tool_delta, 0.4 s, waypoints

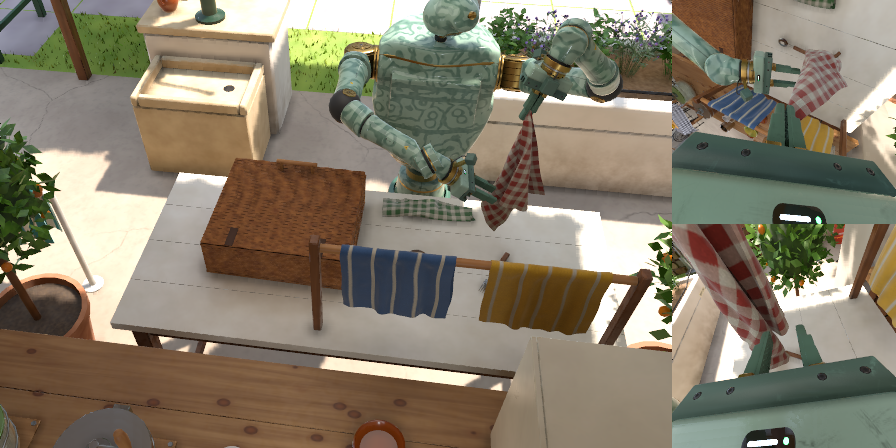R 417 1174 1207, 87 49 -8, -10 1 -99, 34. L 473 953 1260, -37 90 -21, 93 35 -13, 2. Base. Camera 1474, 0 73 68, 100 0 0

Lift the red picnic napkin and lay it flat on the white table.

R497498564 L500500500500500500502 B500500500
